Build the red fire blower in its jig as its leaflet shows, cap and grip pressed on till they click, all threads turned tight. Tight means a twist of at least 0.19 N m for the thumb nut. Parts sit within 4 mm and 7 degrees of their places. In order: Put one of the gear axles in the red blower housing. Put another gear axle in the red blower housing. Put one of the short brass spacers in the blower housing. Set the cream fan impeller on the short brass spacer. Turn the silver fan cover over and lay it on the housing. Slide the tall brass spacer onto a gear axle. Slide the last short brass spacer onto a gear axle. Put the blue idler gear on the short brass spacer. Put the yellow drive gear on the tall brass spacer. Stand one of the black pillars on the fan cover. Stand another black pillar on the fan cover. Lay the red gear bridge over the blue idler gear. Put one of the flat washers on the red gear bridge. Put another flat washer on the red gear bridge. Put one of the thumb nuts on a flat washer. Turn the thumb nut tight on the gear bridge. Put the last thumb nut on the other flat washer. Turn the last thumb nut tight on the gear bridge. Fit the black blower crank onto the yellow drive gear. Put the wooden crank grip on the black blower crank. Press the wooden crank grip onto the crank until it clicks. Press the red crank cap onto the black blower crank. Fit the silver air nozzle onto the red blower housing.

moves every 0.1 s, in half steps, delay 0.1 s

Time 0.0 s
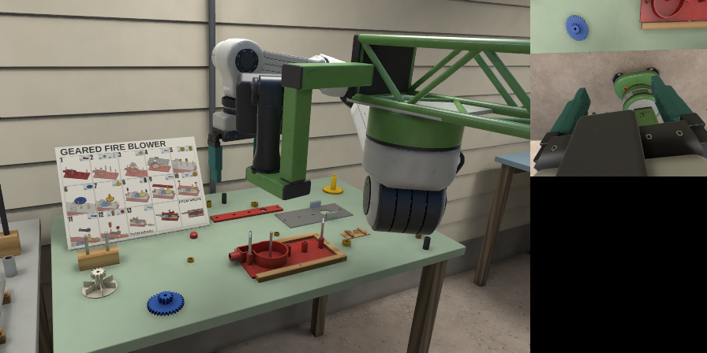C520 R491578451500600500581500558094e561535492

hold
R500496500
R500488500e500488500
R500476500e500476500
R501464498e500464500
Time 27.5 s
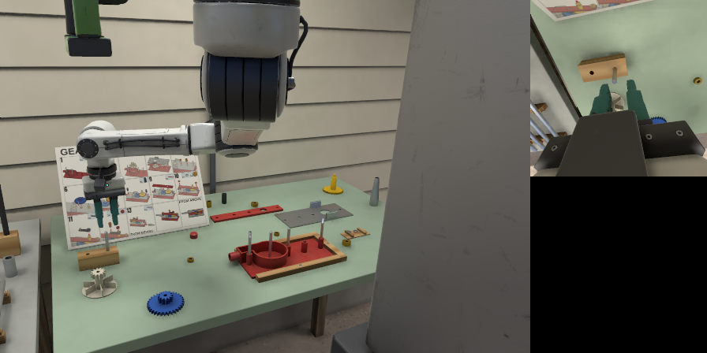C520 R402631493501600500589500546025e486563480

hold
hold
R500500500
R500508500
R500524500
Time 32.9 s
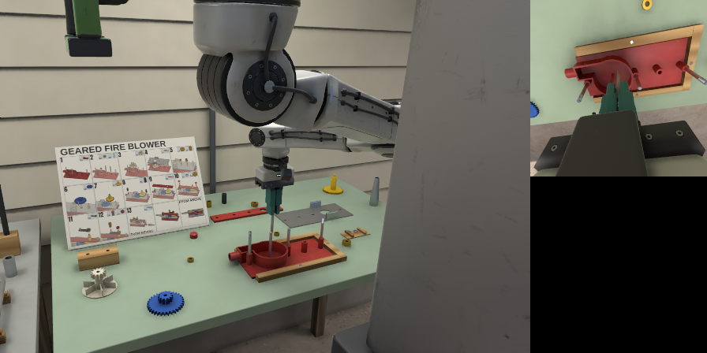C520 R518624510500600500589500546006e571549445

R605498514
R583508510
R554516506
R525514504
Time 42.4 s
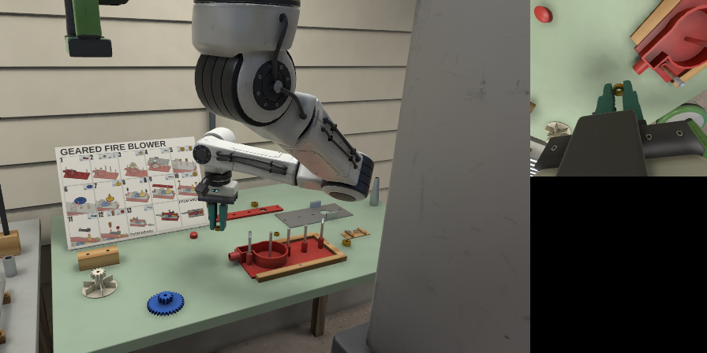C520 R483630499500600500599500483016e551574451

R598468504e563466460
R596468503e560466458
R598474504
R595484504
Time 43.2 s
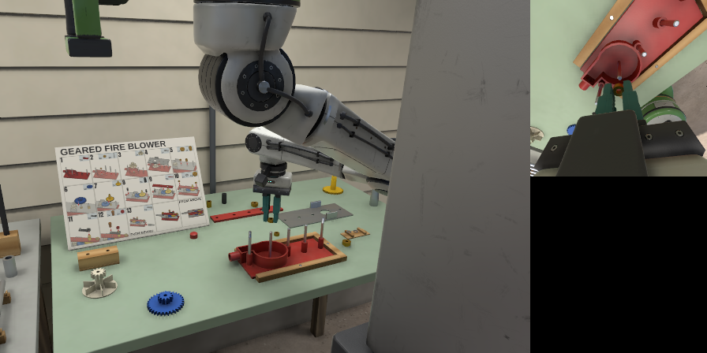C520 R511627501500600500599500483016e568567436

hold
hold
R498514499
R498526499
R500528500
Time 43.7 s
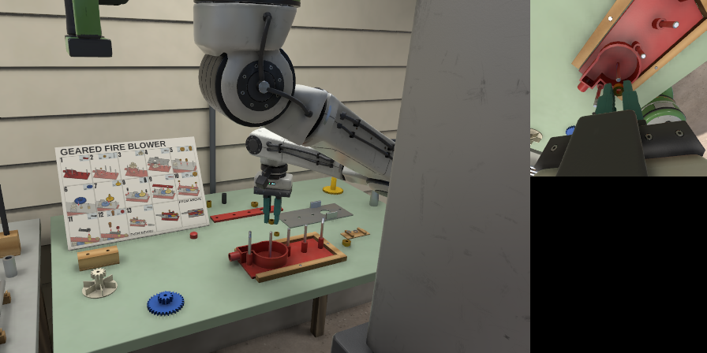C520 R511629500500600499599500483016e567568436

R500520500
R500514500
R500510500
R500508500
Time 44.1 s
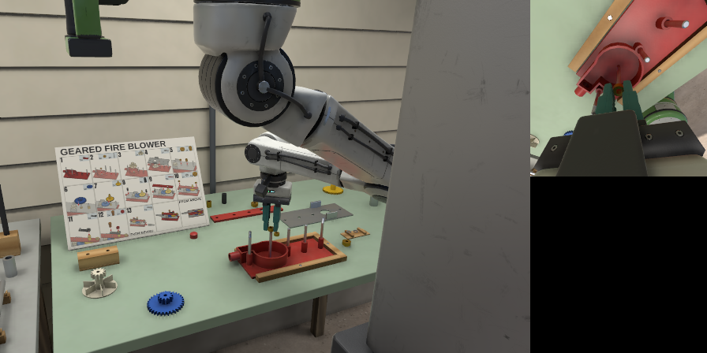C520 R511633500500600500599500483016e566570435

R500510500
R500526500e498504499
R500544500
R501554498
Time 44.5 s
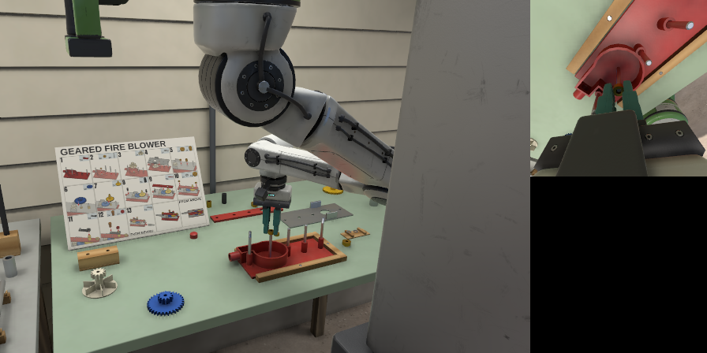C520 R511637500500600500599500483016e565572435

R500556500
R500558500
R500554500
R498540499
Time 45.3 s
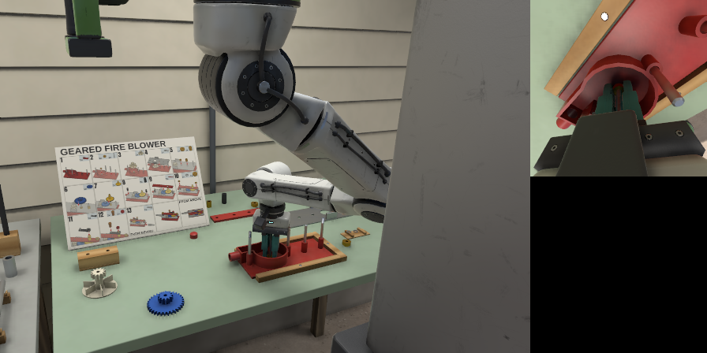C520 R511655500500600500599500483016e561578433

R500500500
hold
hold
R500500500500500500510
R500500500500500500509
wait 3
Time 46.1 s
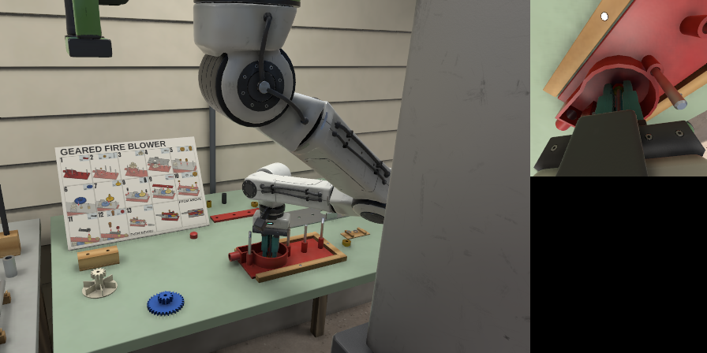C520 R511655501500600500599500483023e561578433

hold
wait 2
R500484500e508488503
R500468500
R500450500
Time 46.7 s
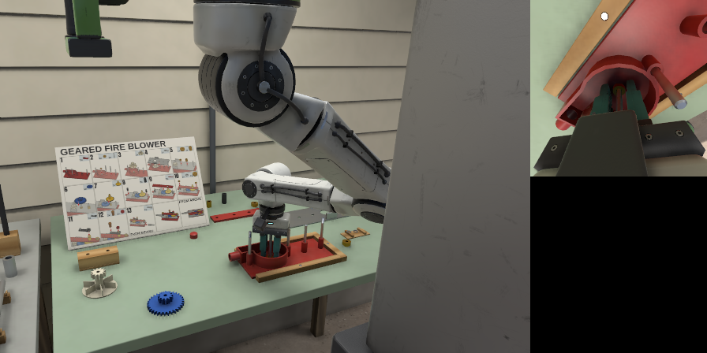C520 R511653501500600500598500483025e562577434

R501440498
R501432498
R498432499500500500527
R490426497e514470511
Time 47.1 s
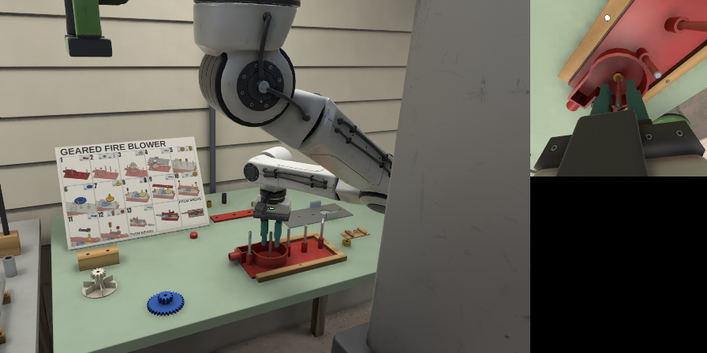C520 R511640500500600500599500483025e565572434

R479424491500502500500e511472516
R449440481500504500500e496488522
R420464469500504500500e477508530
R402488463500504500500
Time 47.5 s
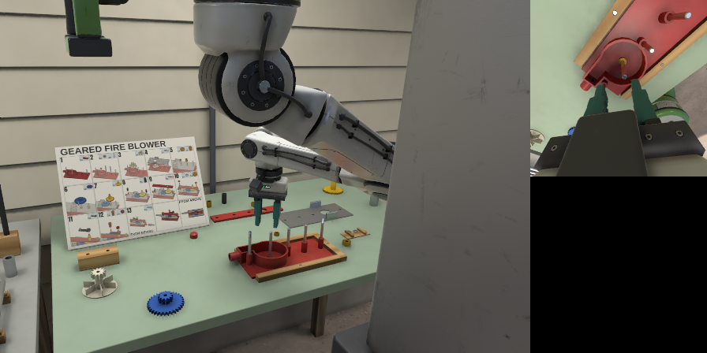C520 R501626497500600500598500481051e564569439

R399504461500506500500
R398512462
R398514462499504502500e443534535
R401514462499506502500e441526538
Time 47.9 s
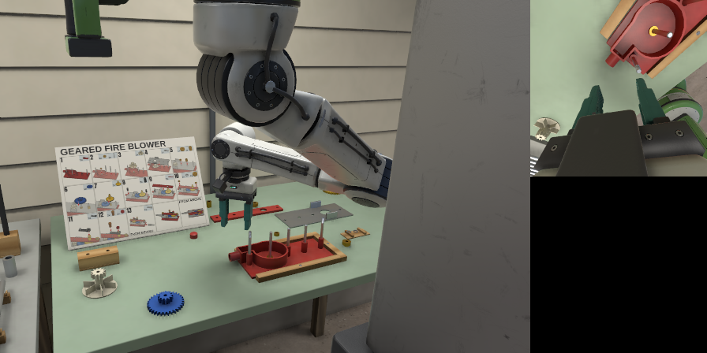C520 R482627490500600500598500478052e554577446

R401514462500506500500e444506550
R399516461500504500500e438506551
R399516464500504500500e429518541
R399516464500504500500e420532529
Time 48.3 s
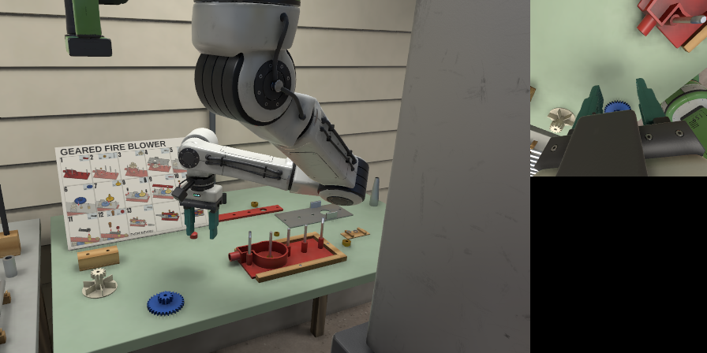C520 R459631481500600500596500474052e540580455

R401514462500506500500e418528528
R401514462e421504541
R399514464500504503500e417498540
R399514464502504501500e411510525
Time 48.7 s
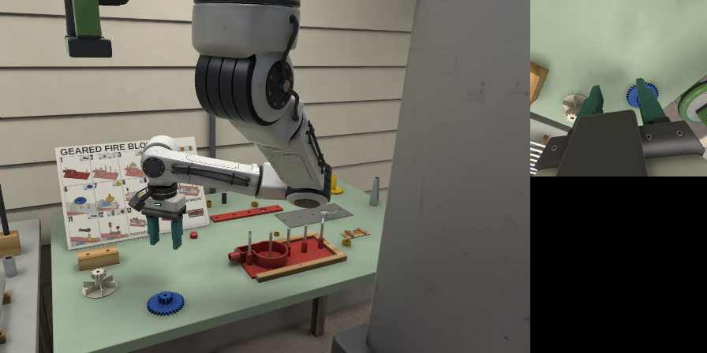C520 R440634474501600500596499471052e522582463

R399516461500506500500e406520511
R401514462499506502500e404518505
R405516466500504503500e409514501
R428522473502504501500e431512495
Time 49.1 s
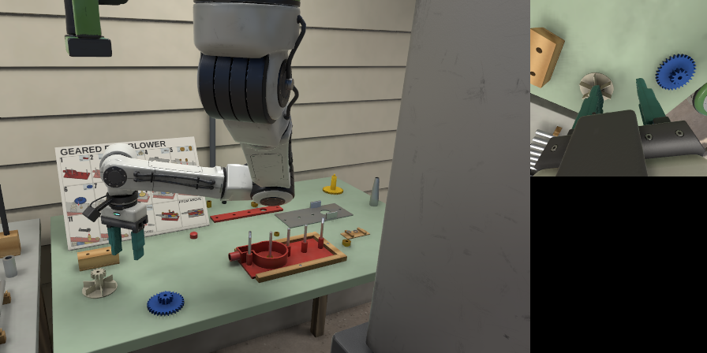C520 R419637466500600500594499467052e502586465

R452526481e455510493
R478518493
hold
hold
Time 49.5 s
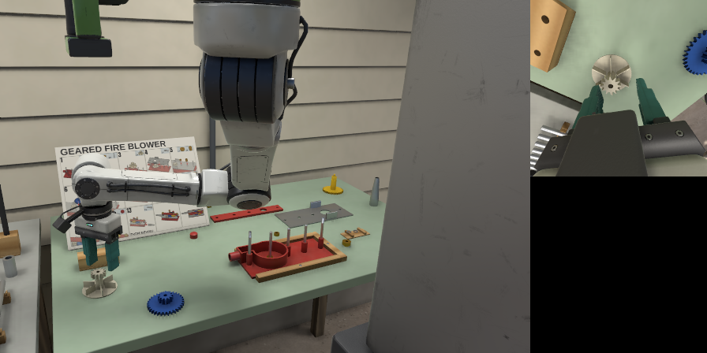C520 R410642462500600500594500466052e496587464

hold
hold
R487512500500490500500
R476524502500482500500
R480528503500486500500
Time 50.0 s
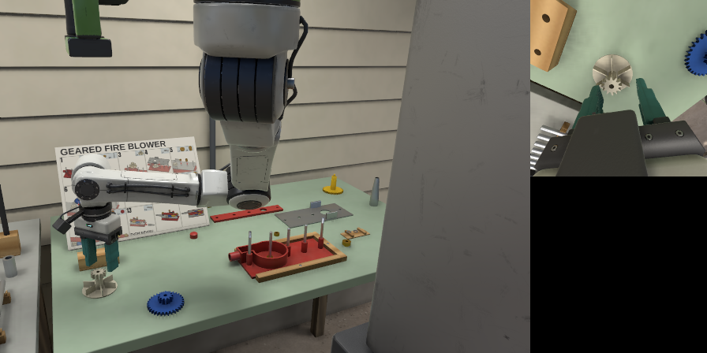C520 R408644462500600500596500472052e493587464

R493526502
R500522500
R500514500
R500506500
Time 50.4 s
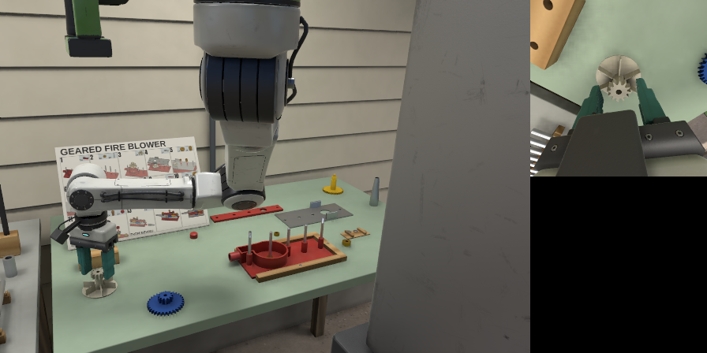C520 R407649463500600500597500474052e492588463

hold
hold
hold
R500498500500500500470
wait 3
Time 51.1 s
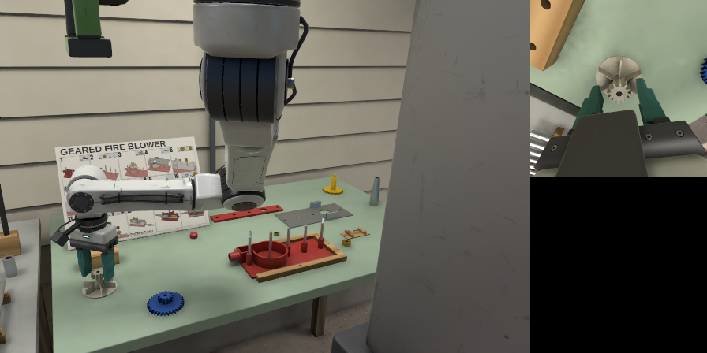C520 R407649463500600500597500474052e492588463

hold
hold
hold
hold
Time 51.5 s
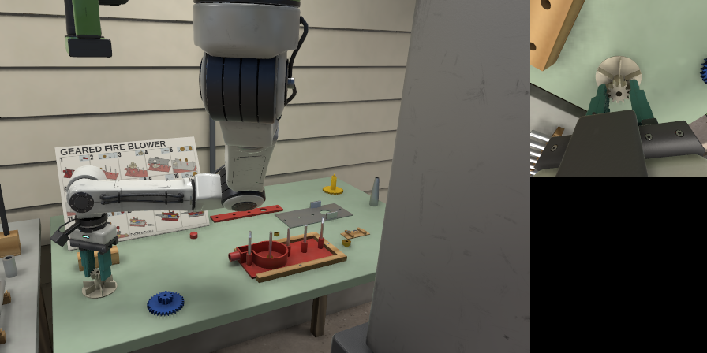C520 R407649463500600500597500474032e492588463

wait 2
R503484500
R510466503e512488511
R539454515e541484516
R573454526e572486512
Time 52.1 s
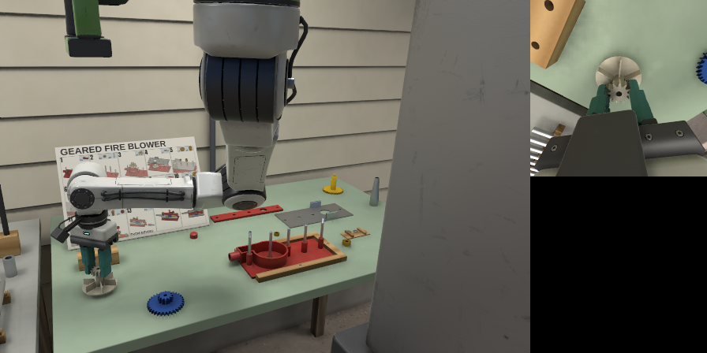C520 R408644463500600500597500474032e496586465

R593458533e590486503
R597464534498502499500e594484499
R597466534e592482495
R597468534e592480492
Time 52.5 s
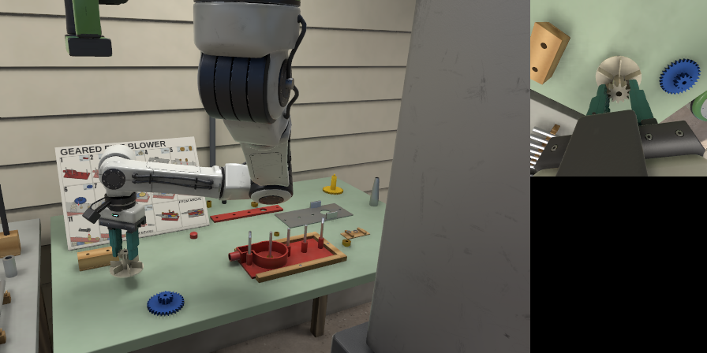C520 R427636470500600500596501473032e515583465

R597468534500502500500e590476488
R599468535e588472484
R597466534e586470480
R597466534500502497500e581468476
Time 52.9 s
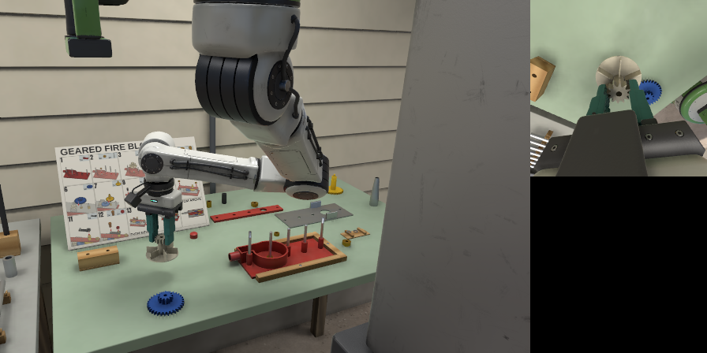C520 R448629478499600500596501472032e535577461

R597468534e578466474
R597468534e577464471
R597468534500502500500e574464466
R596466535e569462465
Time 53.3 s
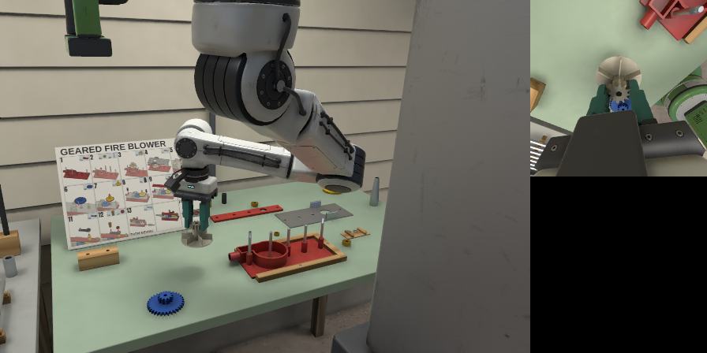C520 R468623485500600500596500471032e551570455

R596466535500502500500e563462463
R597466534e559462462
R599468535500502500500e555462461
R599474535e549464462
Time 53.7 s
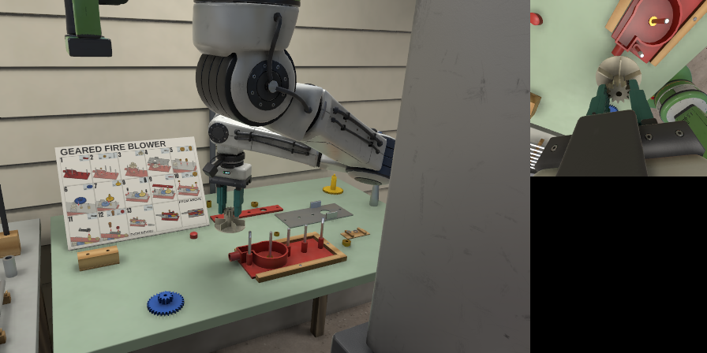C520 R491615493499600500595501470032e564562447

R599486535501502498500
R593500533501502498500
R565522524
R532538511
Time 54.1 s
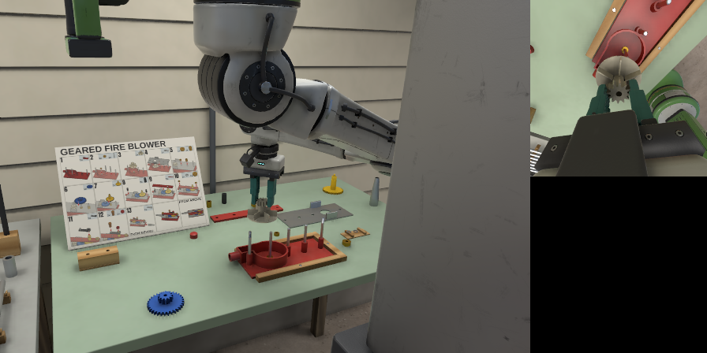C520 R509614500500600501595500469032e571559439

R509530502
hold
hold
hold
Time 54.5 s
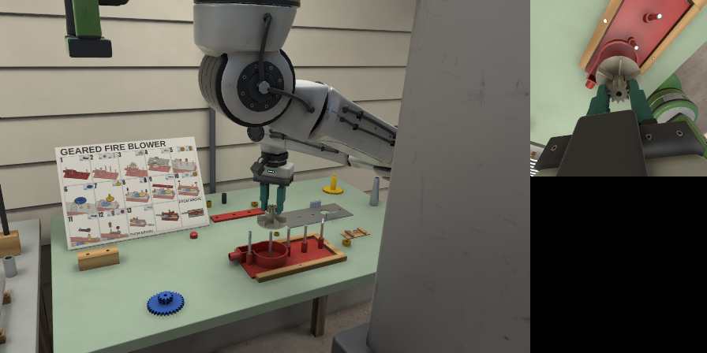C520 R511619500500600501595500469032e570560438

R500514500
R499526502
R499528502
R498520499
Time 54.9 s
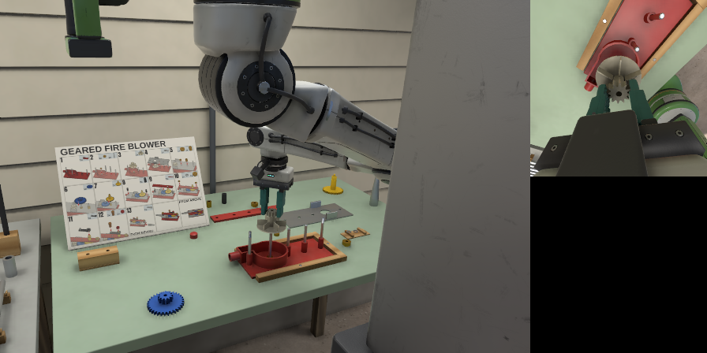C520 R511623501500600501595500469032e570563438

R498514499e500500500
R500508500
R502506501
R500510500
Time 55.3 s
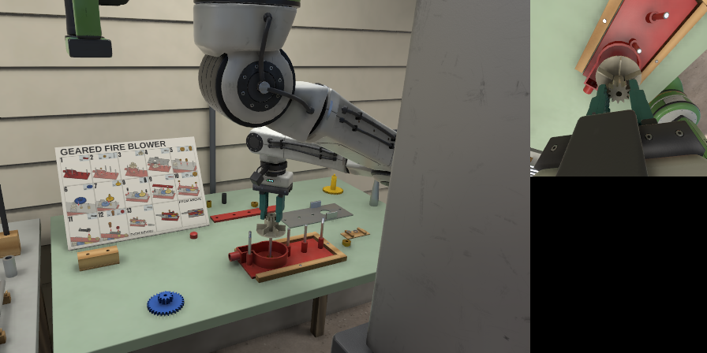C520 R511625500500600501595500469032e569563438

R500528500
R500546500
R500554500
R498556499
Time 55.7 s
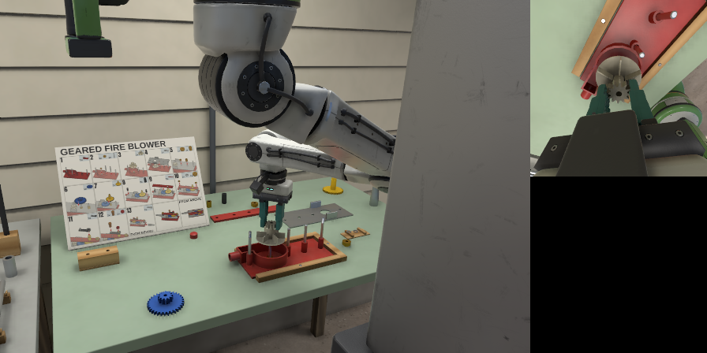C520 R511635501500600501595500469032e568567436

R500556500
R498554499
R500536500e493510500
R500518500
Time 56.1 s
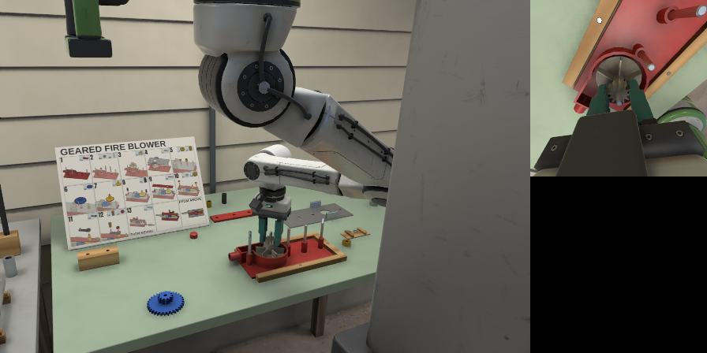C520 R511644500500600501595500469032e565571435

hold
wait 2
R500500500500502500510
R500500500500502500508
hold
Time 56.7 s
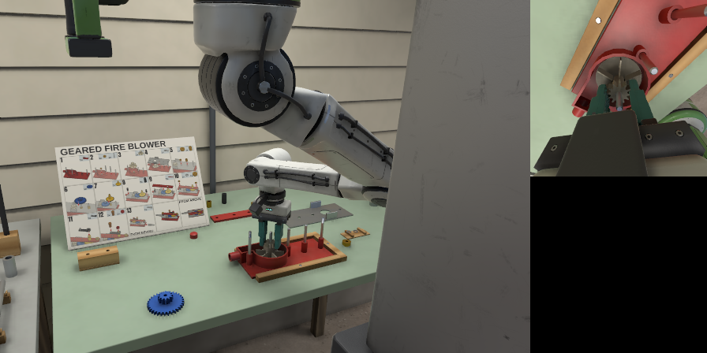C520 R511645501500600501595500468032e565571435

hold
hold
hold
hold
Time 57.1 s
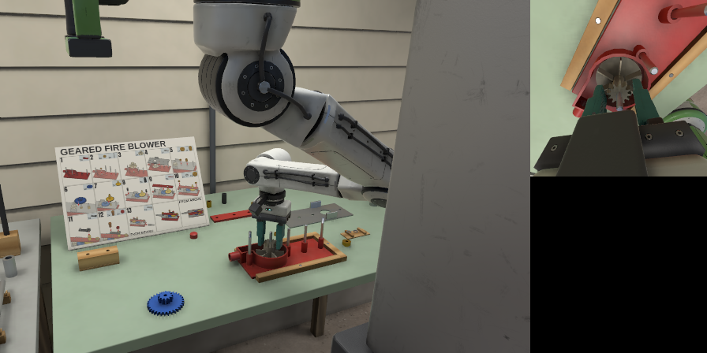C520 R511645501500600501595500468040e565572436

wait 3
R501486498
R501470498
R500456500
R495448504500498500486
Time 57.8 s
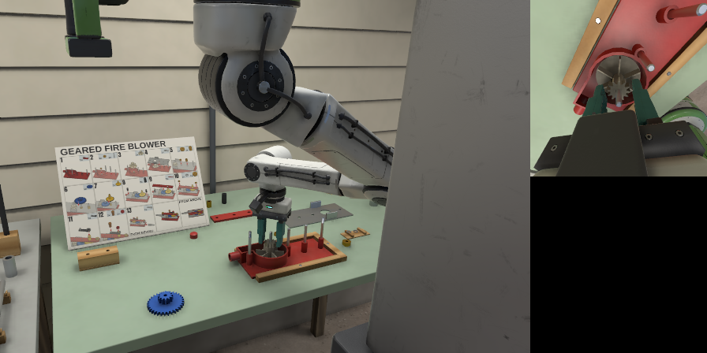C520 R511641500500600501595500468040e566570436

R479446517
R462454534
R442472546e465488566
R432488556e450492575
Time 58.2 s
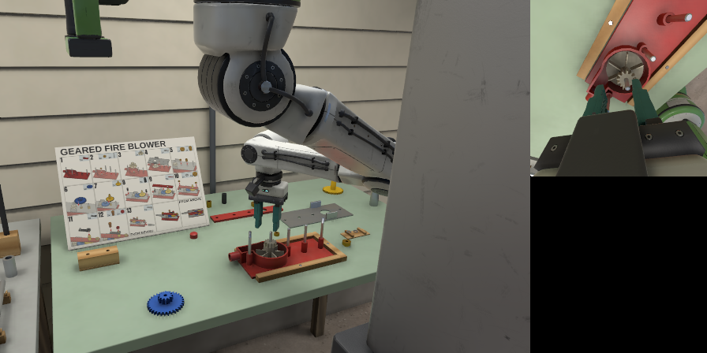C520 R505631505500600501595500469031e563566445

R428494561e440494575
R430496559e438496568
R442498549e449496554
R458498536
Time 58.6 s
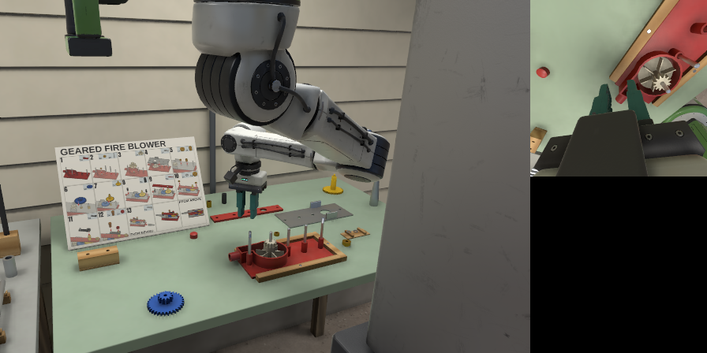C520 R490630517500600500595500469026e551565459

R478498519
hold
hold
hold
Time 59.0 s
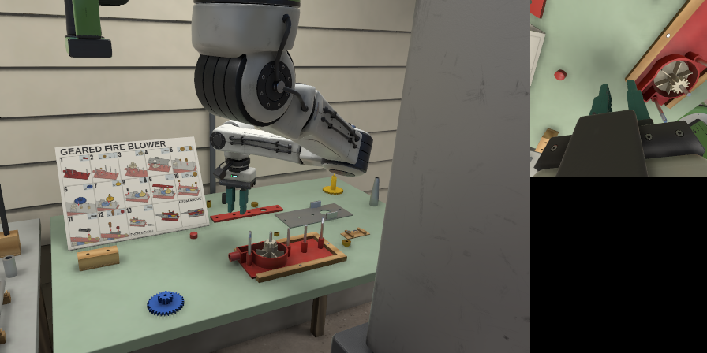C520 R486630521500600501595500469026e548565461

B500498500
B500493500
B500486500
B500478500
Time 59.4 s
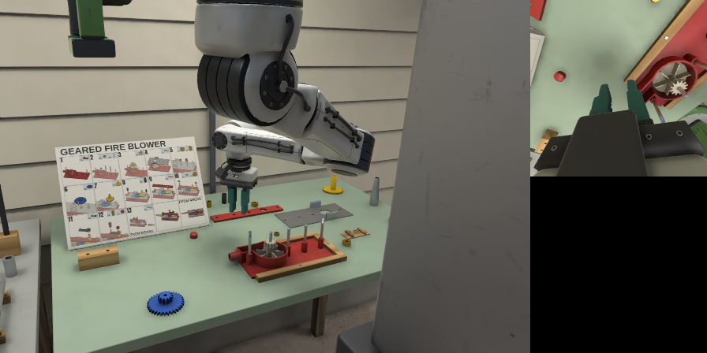C520 R489630522500600501595500469026e551565462

B500471500
B500464500
B500459500
B500454500
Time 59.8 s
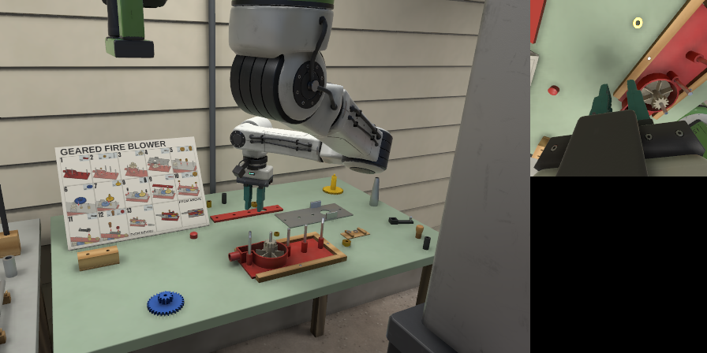C520 R503630529500600501595500469026e564565469

B500449500
B500445500
B500443500
B500442500
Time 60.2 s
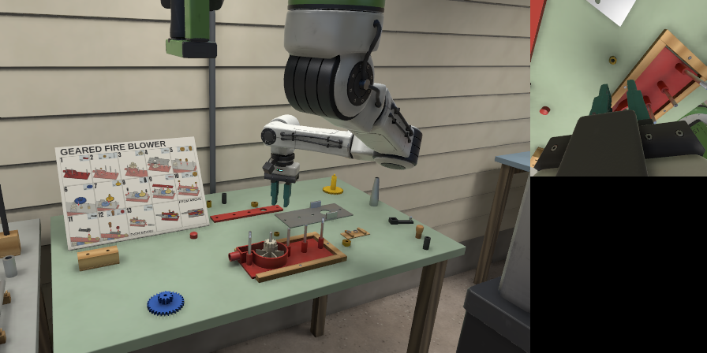C520 R524630540500600501595500469026e585565480

B500442500
B499443500
B499444500
R500498500 B500447500
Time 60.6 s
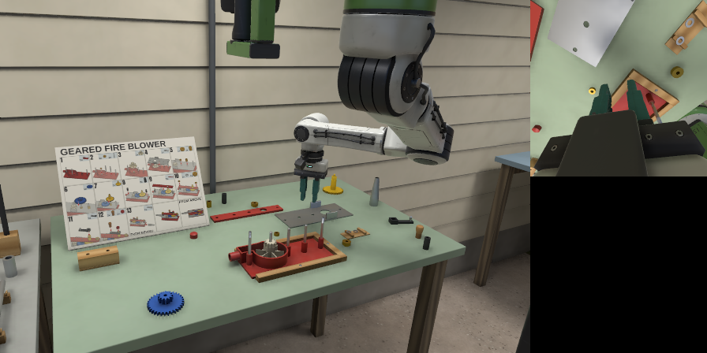C520 R546630551500600501595500469026e608565491

B500451500
B500455500
B500461500
B500467499
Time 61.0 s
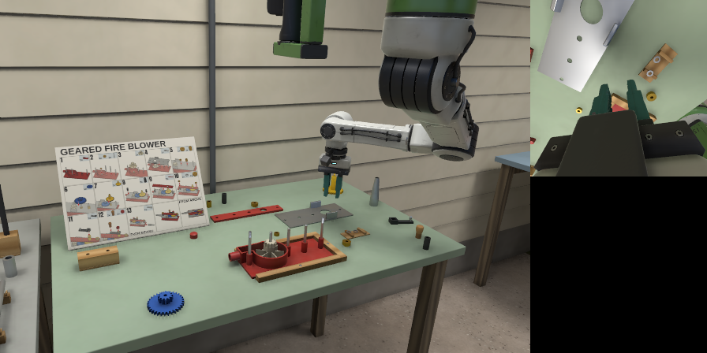C520 R564630560500600501595500469026e626565500

B500474499
B500481500
B500488500
hold
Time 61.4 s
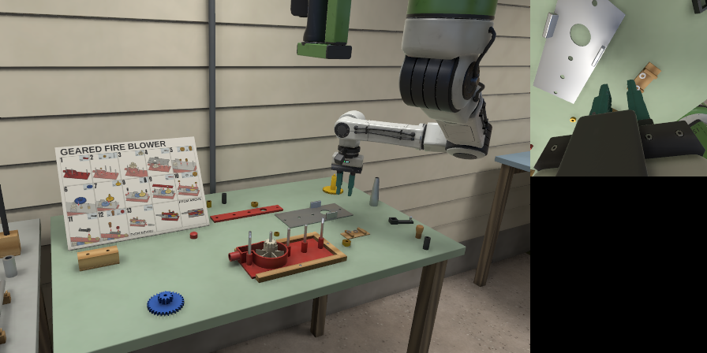C520 R572630564500600501595500469026e634565504

hold
hold
hold
R500500500500502500500
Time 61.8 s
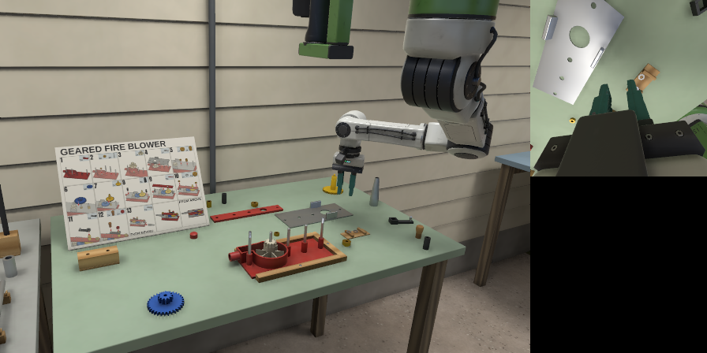C520 R572630564500600501595500468026e634565504

R496504502500508500500
R492508507500516500500
R486514512500524500500
R483518515500532500500
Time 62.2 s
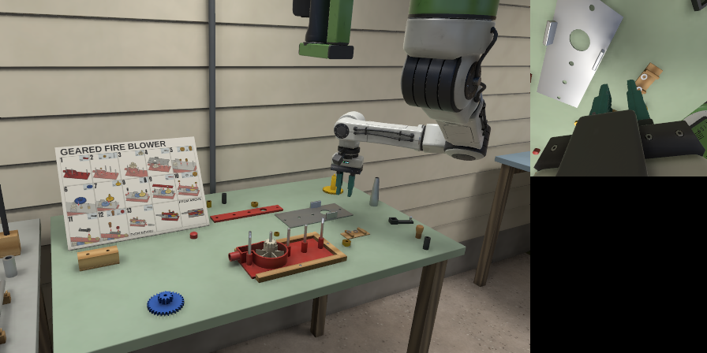C520 R571632565500600501591500459026e632567505

R483518515500534500500
R483518515500534500500
R483520515500534500500e474514508
R483520515502536501500e477512507
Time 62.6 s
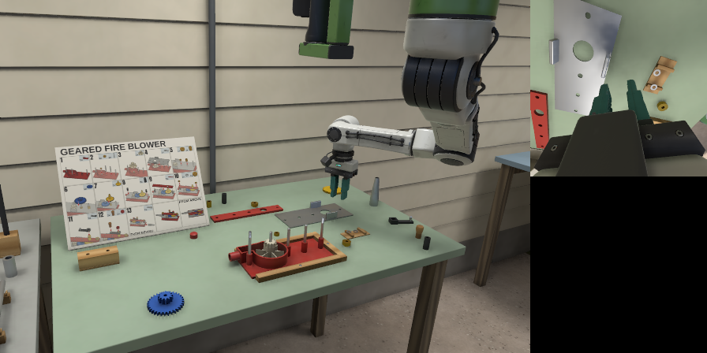C520 R567636569501600500578500437026e626571506

R483520515502536501500
R483520515500534500500
R485522513500534500500
R487524510500534500500
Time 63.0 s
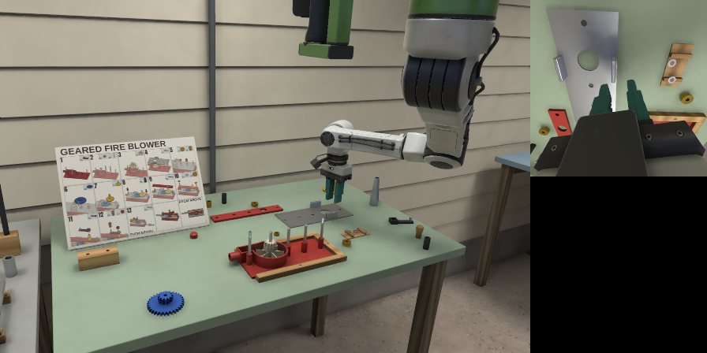C520 R564640572500600500559500419026e620574507

R492520507502528501500
R496514505502520501500
R499508502500510500500
hold
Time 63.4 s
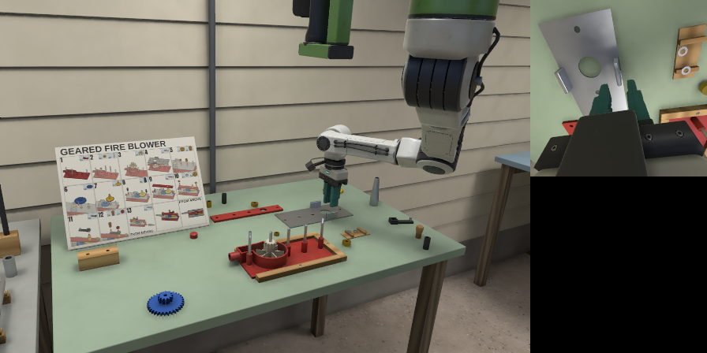C520 R563644573500600500546500411026e617577507

hold
hold
R503520500
R503542500e492510497
R500554500e488512496
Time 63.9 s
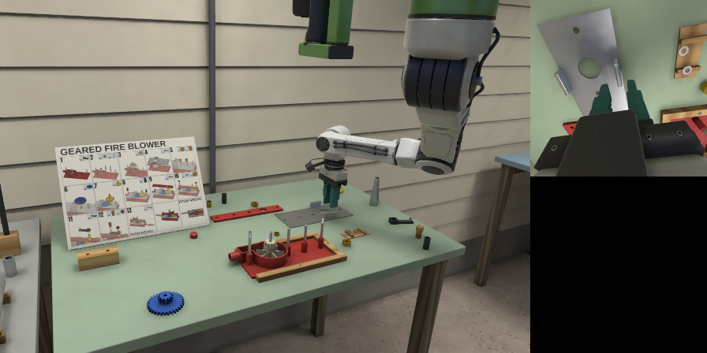C520 R563647573500600500546500411026e616578506

R500550500e485512496
R500536500
R500520500
hold
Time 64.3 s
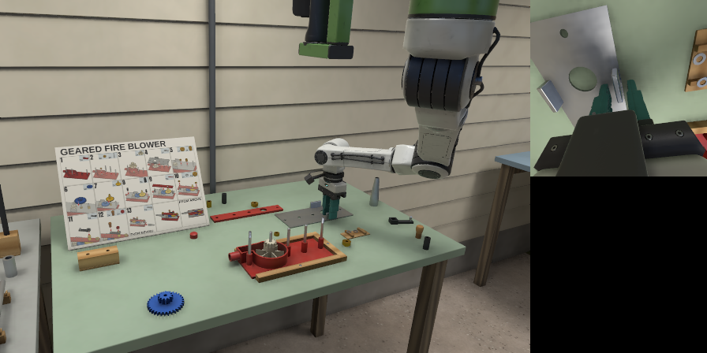C520 R563656573500600500546500411026e613580506

hold
hold
R500500500500500500474
hold
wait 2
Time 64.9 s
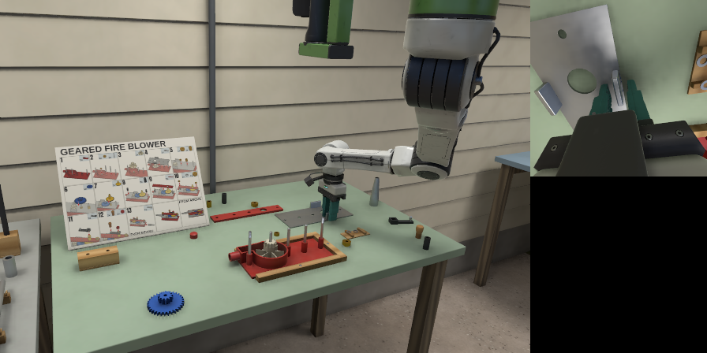C520 R563656573500600500546500411026e613580506

hold
hold
hold
hold
